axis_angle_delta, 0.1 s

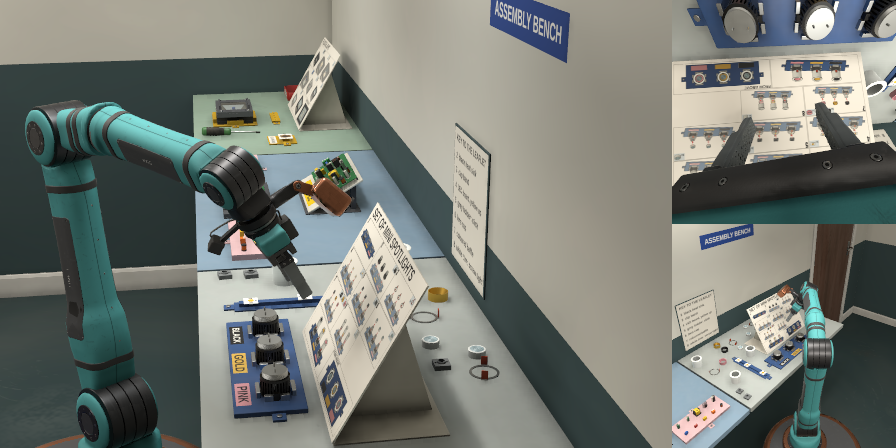R 391 -352 194, 46 6 -88, -13 99 -1, 76. Base. Camera 118 -1952 858, 20 92 -33, 98 -21 -1

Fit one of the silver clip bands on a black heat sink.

position: 4.0 3.6 3.9; rotation: -0.04 0.35 0.94 8.9
base: 0.0 0.0 0.0
